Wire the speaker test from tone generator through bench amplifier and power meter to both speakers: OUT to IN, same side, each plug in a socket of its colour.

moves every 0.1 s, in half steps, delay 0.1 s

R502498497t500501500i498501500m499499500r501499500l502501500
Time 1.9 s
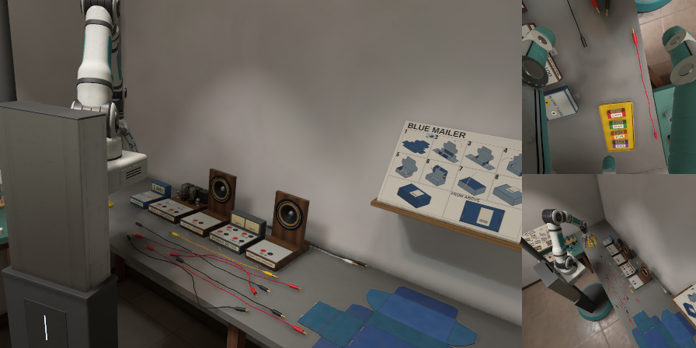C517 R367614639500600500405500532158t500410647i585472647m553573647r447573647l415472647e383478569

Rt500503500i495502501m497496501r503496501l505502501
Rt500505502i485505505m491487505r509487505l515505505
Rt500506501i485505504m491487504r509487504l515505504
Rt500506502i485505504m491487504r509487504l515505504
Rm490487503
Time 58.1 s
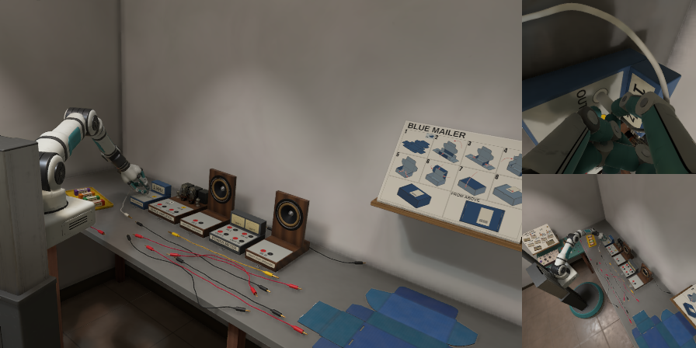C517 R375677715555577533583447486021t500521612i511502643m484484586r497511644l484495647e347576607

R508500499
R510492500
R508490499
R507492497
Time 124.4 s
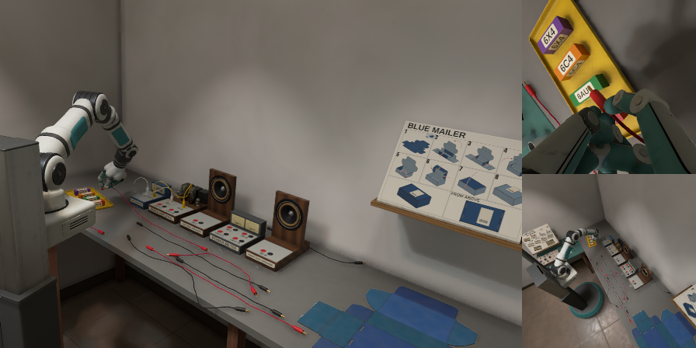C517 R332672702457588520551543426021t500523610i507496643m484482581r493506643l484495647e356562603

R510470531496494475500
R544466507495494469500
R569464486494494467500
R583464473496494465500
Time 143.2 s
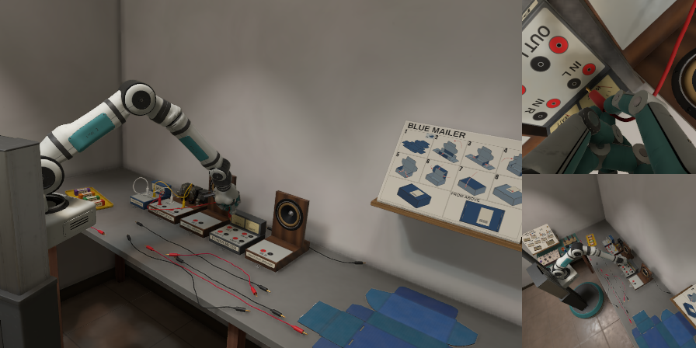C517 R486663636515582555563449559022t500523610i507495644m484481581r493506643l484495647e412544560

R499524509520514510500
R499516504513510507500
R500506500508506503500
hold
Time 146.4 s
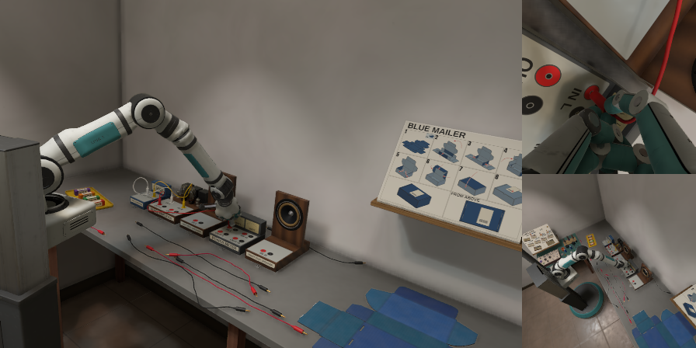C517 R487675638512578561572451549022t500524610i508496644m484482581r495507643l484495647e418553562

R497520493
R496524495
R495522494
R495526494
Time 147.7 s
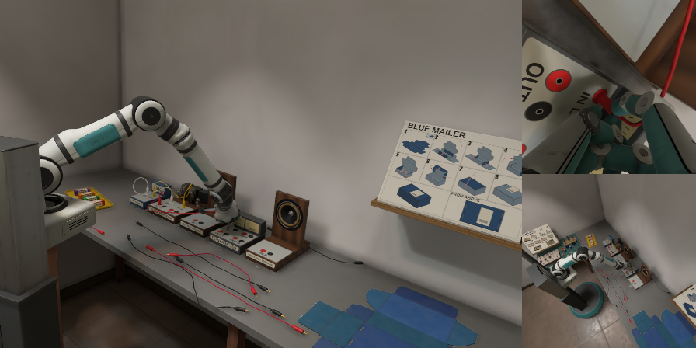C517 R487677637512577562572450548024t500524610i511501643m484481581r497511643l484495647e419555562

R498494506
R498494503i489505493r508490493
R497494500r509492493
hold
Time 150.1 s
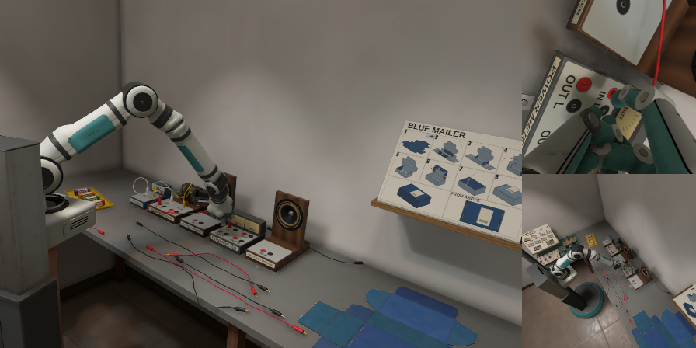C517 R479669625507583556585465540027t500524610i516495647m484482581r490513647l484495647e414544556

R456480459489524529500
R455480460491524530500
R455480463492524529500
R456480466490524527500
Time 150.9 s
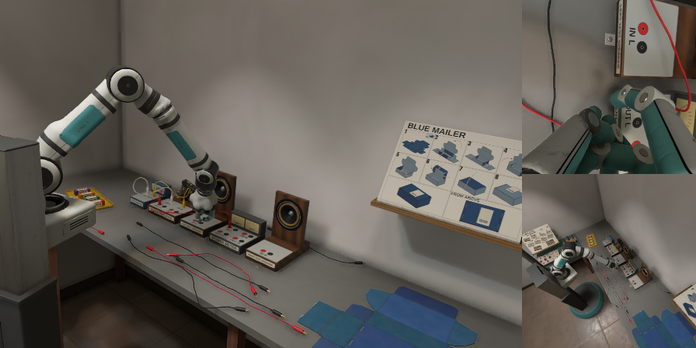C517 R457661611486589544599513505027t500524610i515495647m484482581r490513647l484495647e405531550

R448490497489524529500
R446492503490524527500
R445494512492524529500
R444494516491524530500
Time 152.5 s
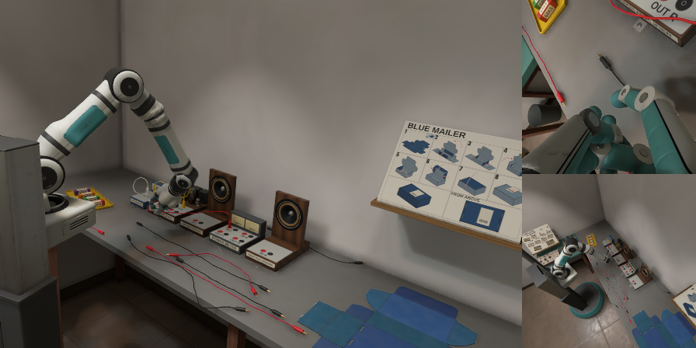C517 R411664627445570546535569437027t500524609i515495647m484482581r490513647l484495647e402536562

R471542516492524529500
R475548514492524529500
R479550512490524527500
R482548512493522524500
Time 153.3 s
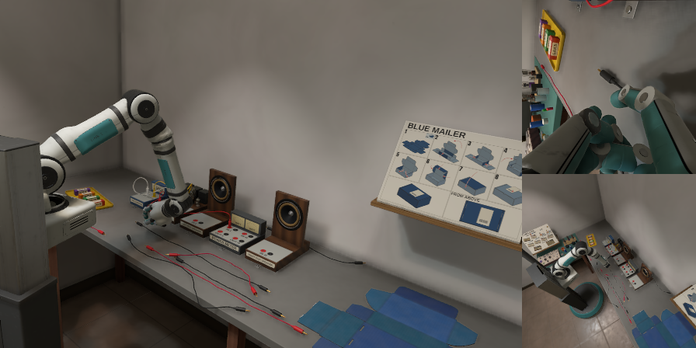C517 R404680633439557555495566425026t500523609i515495647m484482581r490513647l484495647e411552571

R500500497500500500500
hold
R498500499
R491502506
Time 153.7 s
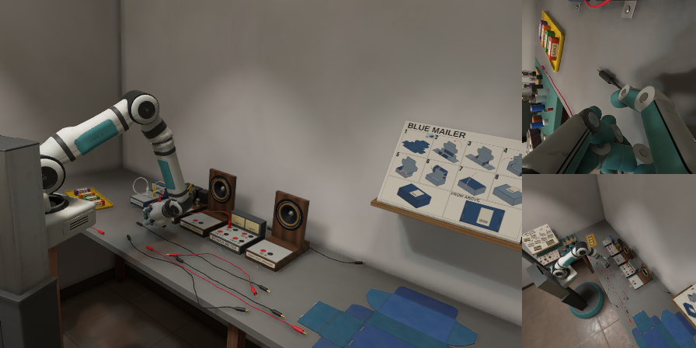C517 R404681632439557555495566425027t500524610i515495647m484482581r490513647l484495647e411552571

R482508514500498500500
R470518525500496500500
R461524534500494500500
R462528532501494498500
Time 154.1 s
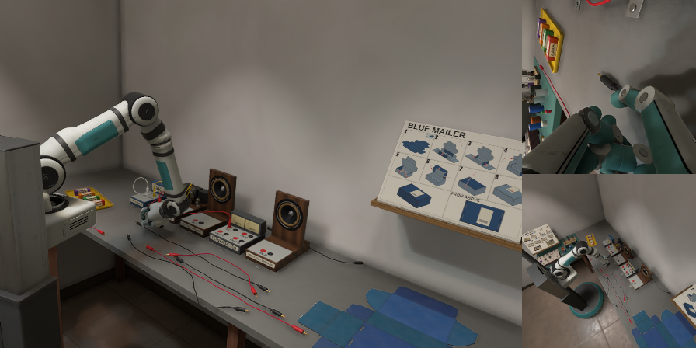C517 R399684637437557553496566425027t500523610i515495647m484482581r490513647l484495647e409554574

R469528527503496500500
R481526516
R491522506500500500500
R496518502
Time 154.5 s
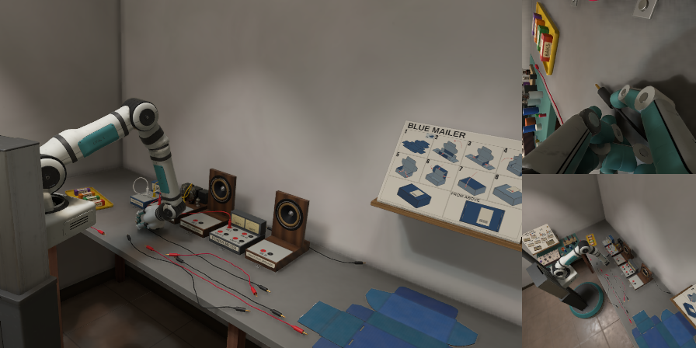C517 R393690642436556552498567426027t500524609i515495647m484482581r490513647l484495647e407560580

R499512502
Ri502501501r502502500
Ri506502502r504505500
Ri509504503r506508501
Ri512505504r507509501
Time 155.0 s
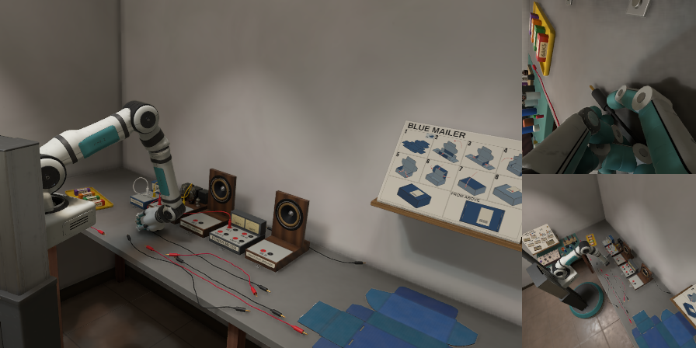C517 R393692642436556552498567426026t500524610i512494645m484481581r488510646l484495647e408562581

Ri496508499r511500499
Ri488508492r512492493
hold
Ri495504496r505498497
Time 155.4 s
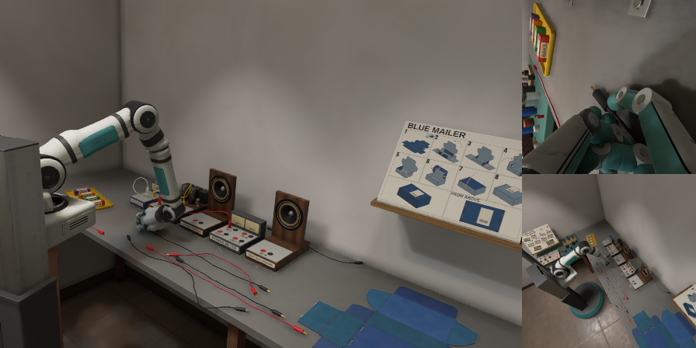C517 R393692642436556552498567426023t500524609i509497644m484482581r493508645l484495647e408562581

Ri498505498r505502499
Ri499505498r505503499
Ri499505499
hold
hold
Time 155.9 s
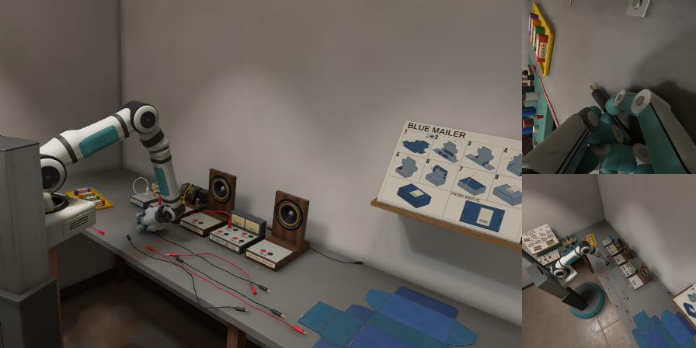C517 R393692643436556552498567426022t500523610i508497643m484482581r493508643l484495647e408562582

hold
Ri490503495r506493497
Ri488504491r508490491
hold
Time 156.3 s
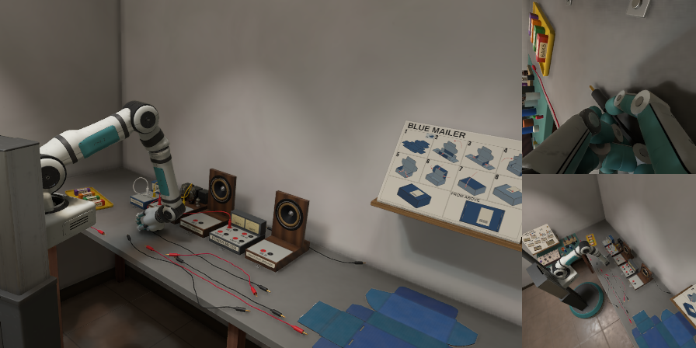C517 R393692642436556552498567426022t500524610i507496643m484482581r493506644l484495647e408562581

hold
Ri491506493r509493493
hold
R500498497
hold
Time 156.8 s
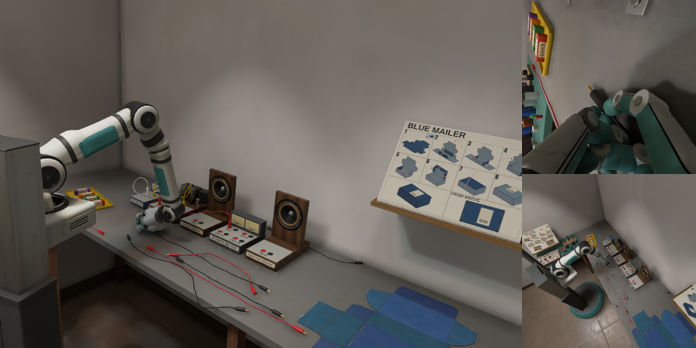C517 R393692642436557552498567425022t500524610i506496642m484481581r493506643l484495647e408562582

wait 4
R501498498
hold
hold
hold
R498490499
R497478500501498498500
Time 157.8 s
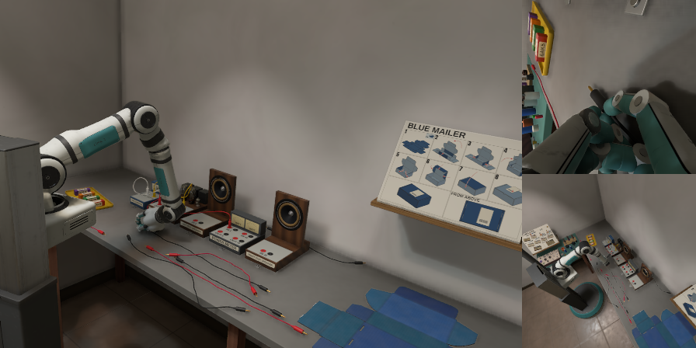C517 R393692642436557552498567425022t500523609i506496642m484482581r493506643l484495647e408562581

R489464505503496495500
R480456515505492493500
R458460531509488491500
R442468547511482488500
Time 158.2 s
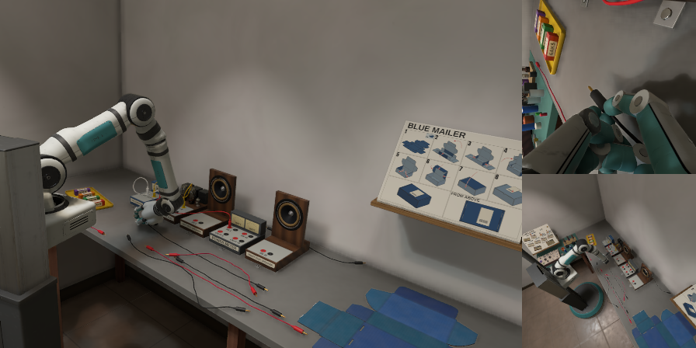C517 R388684646436558551506569428022t500524610i506496642m484482581r493506643l484495647e402555582

R429476555513478485500
R425482560514478483500
R421484562516478482500
R423486560517478483500
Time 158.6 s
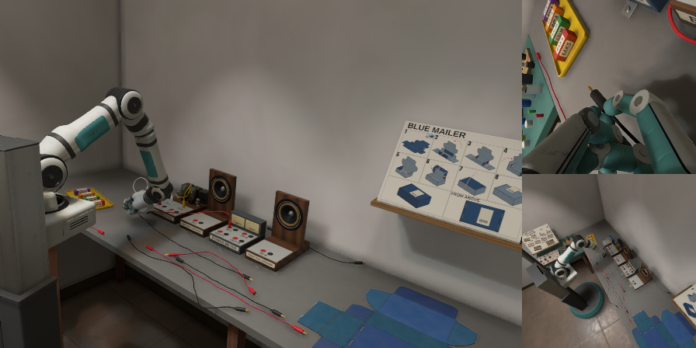C517 R374680657435560546523574437022t500523610i506496642m484482581r493506643l484495647e393552586

R423486560516478484500
R423484560516480484500
R423484560516480484500
R423484560516480484500
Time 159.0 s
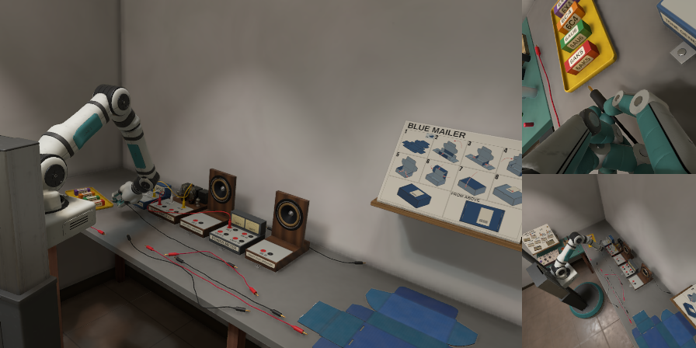C517 R357678671436563543542576451022t500524609i506496642m484482581r493506643l484495647e380552592

R423486560516480484500
R424486559518480486500
R425484560519480484500
R428482559519480484500
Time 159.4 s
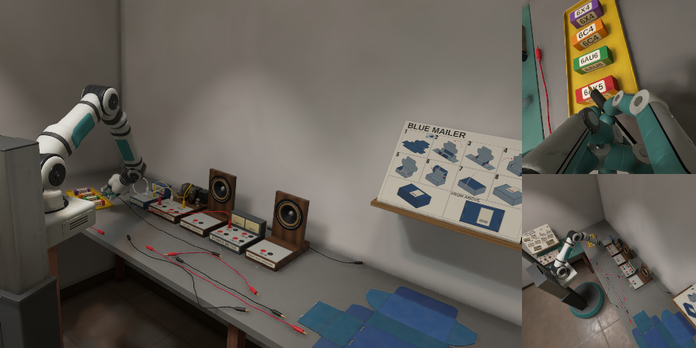C517 R338675686437566541559575470022t500524610i506496642m484481581r493506643l484495647e366554597

R433482556519480484500
R448482549518480481500
R477480533520478480500
R508476516521478478500
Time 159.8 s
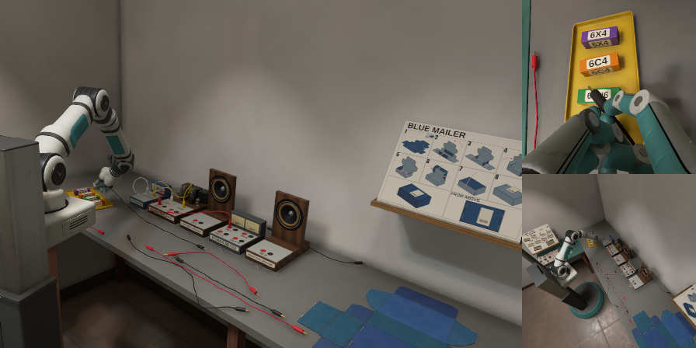C517 R327672697440569540573568491022t500524609i506496642m484482581r493506643l484495647e359556600

R541474497522480476500
R565472485520480475500
R578474477519480474500
R582474475519480474500
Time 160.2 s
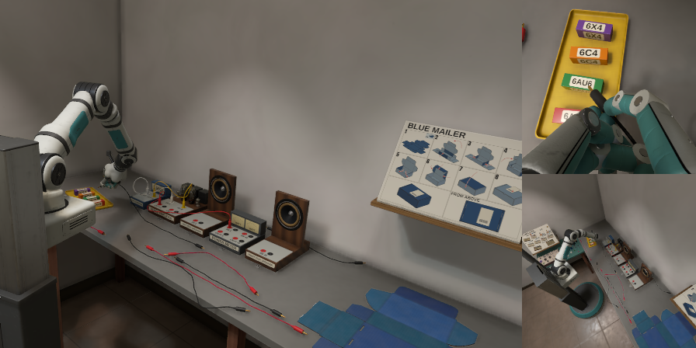C517 R339666695447574542584553513022t500524610i506496642m484481581r493506643l484495647e363550595

R583474473517480473500
R583474473518480471500
R583474473518480471500
R583474473517478473500
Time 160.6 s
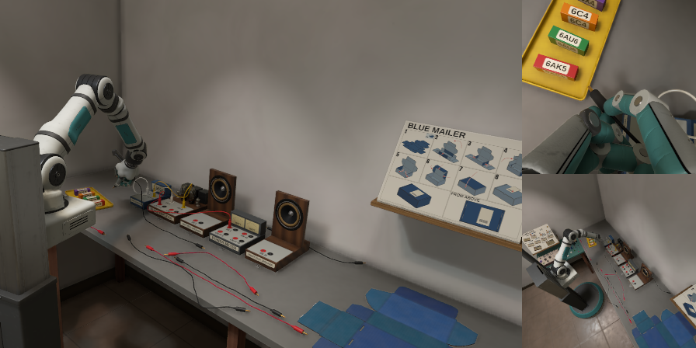C517 R355662691455577545589534530022t500524609i506496642m484482581r493506643l484495647e367544591

R582474475517478473500
R582476475517480473500
R582476475517480473500
R583476473515480472500
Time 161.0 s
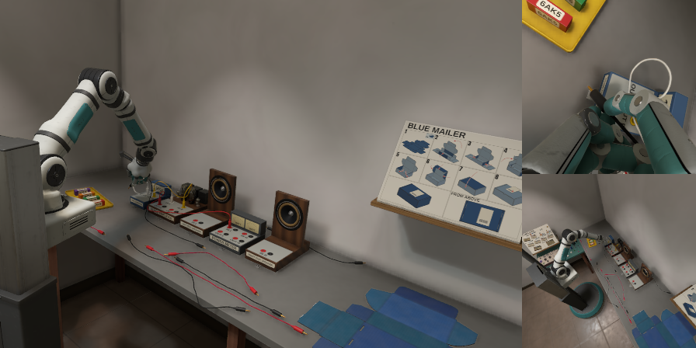C517 R376656685465580549587508549022t500524610i506496642m484482581r493506643l484495647e374537583

R583474473515480472500
R582474475515480472500
R581476477515478472500
R578482477515478472500
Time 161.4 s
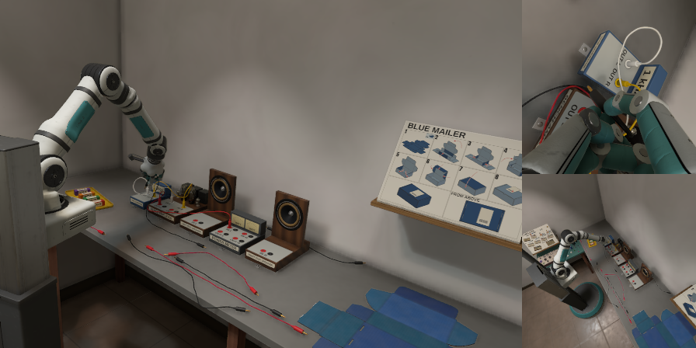C517 R391652681473580553579487560022t500524609i506496642m484482581r493506643l484495647e377534578

R568492480514478473500
R556508484513478472500
R539530491511478474500
R521548498510478475500
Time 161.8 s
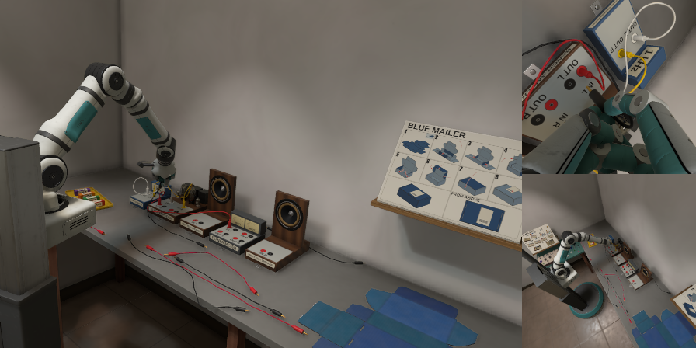C517 R406653677480579558560463571022t500524610i506496642m484482581r493506643l484495647e383534576

R508558503509478477500
R501558506508480479500
R498546503506484485500
R497530500505490489500
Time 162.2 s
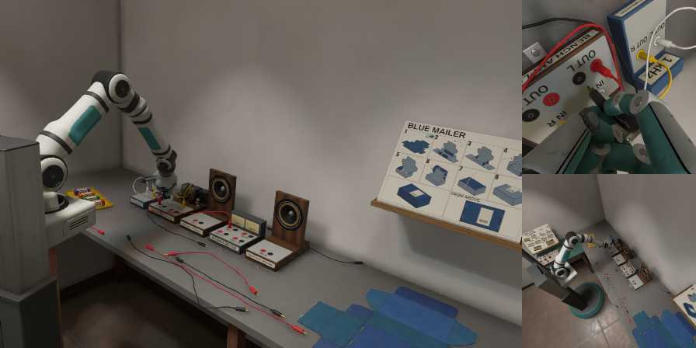C517 R407666678483579560543452576022t500523609i506496642m484482581r493506643l484495647e385540581

R498512499
R500502497501498498500
hold
hold
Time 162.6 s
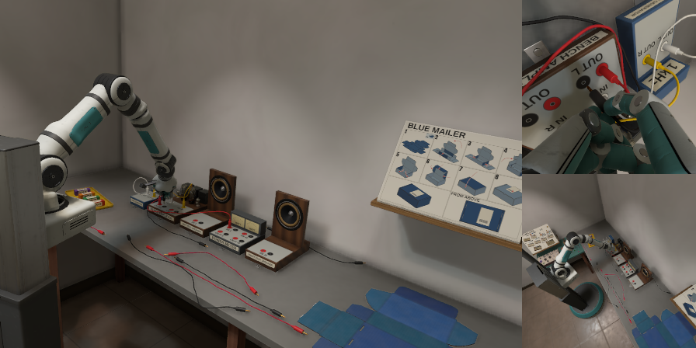C517 R407667678484578560540449576022t500524609i506496642m484482581r493506643l484495647e385541582

R498506499496500499500
R497514500494500498500
R500514503
R502510504498500499500
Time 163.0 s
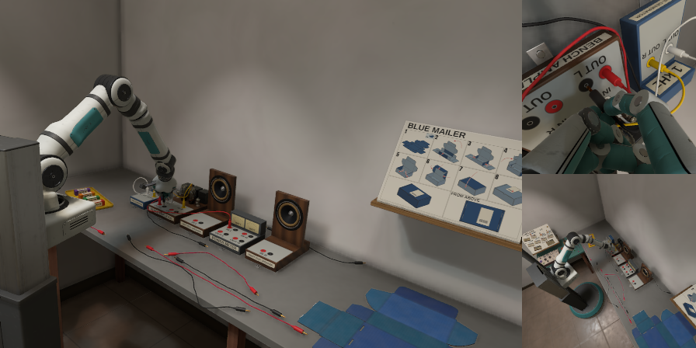C517 R407670679484580558540451578022t500524610i506496642m484481581r493506643l484495647e385542583

R503506502
R502504504
R502504501
R500504497
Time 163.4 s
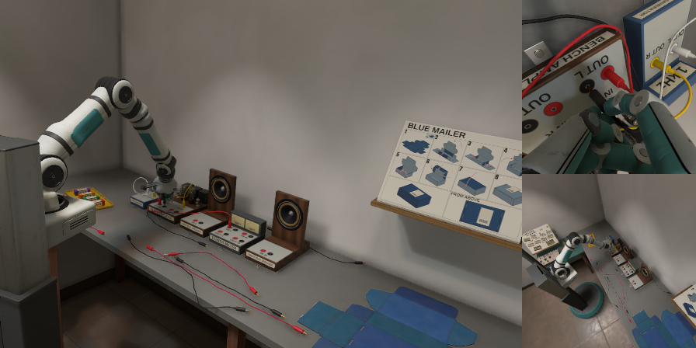C517 R407672680485580558539451578022t500524609i506496642m484482581r493506643l484495647e386544584

hold
hold
hold
R500502497
R500506497
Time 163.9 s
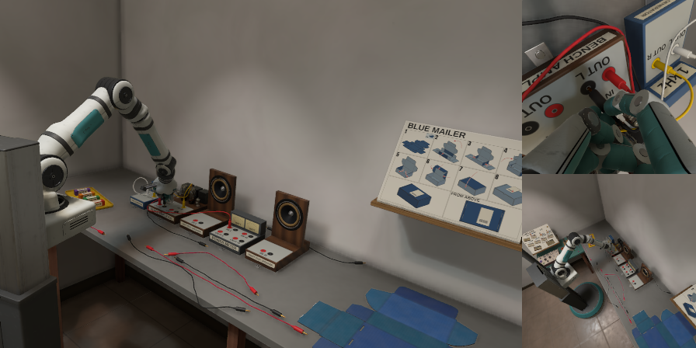C517 R407672680485580558539451578022t500524610i506496642m484481581r493506643l484495647e386545585

R501510496
R501514496
R502518494
R502518494
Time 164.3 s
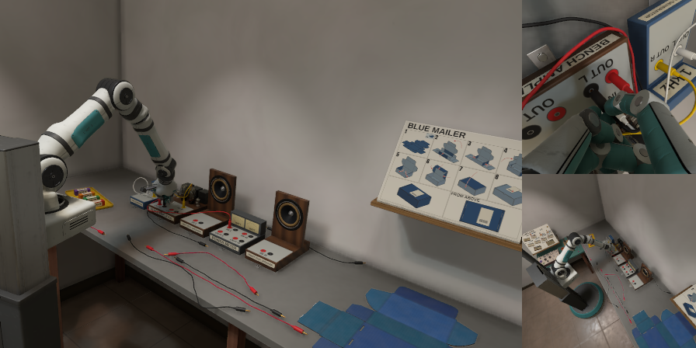C517 R407674679485580558539451578022t500524609i507497642m484482581r493507643l484495647e386546585

R500522493
R500522493
R501522491i488504492
R500528493i487502492r505489493
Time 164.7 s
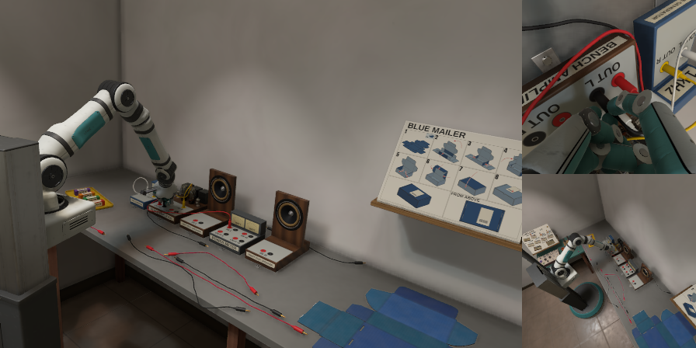C517 R408676679485580558539451578023t500524610i509499643m484482581r495509643l484495647e387547586

R499528494i487502492r506489493
R499528494r505488493
hold
R498528496
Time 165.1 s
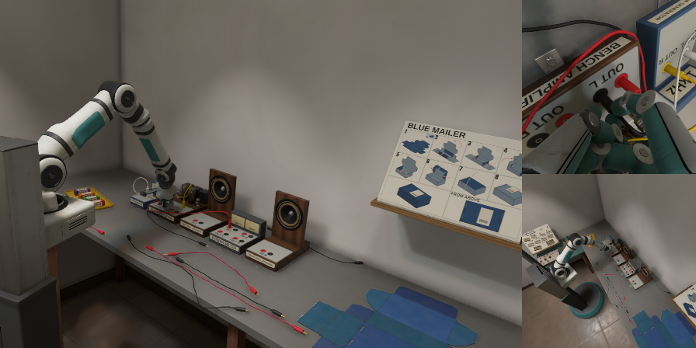C517 R408677678485579559539450577024t500524609i512502643m484482581r498512643l484495647e388548586

hold
hold
R498522499
R497518500
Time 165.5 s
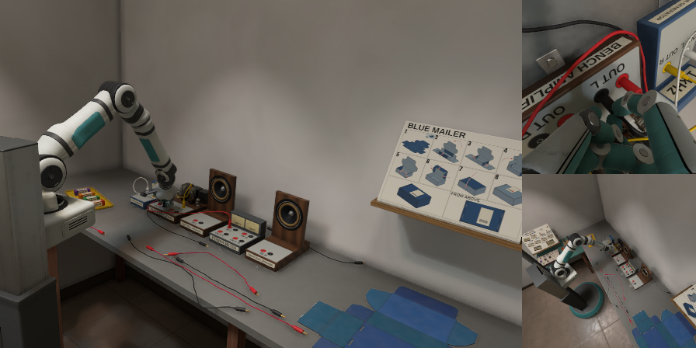C517 R408677678485579559539450577024t500524610i513502643m484482581r498512643l484495647e388548586

R495510504
R495502507
R497498505
R498494503
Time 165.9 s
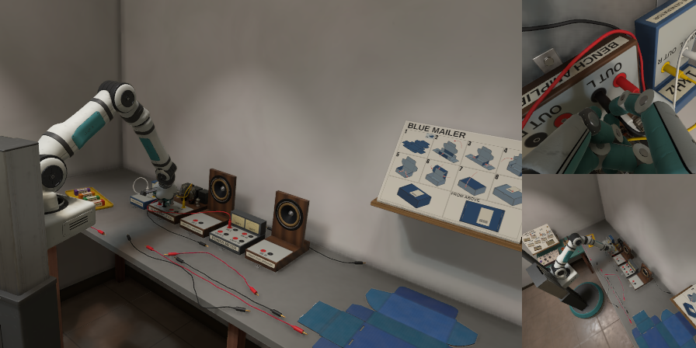C517 R408677679485580559539451578022t500524609i510499642m484482581r496509643l484495647e387547586

R497494500
R497494500
R498494499i490506493
Rr509493493
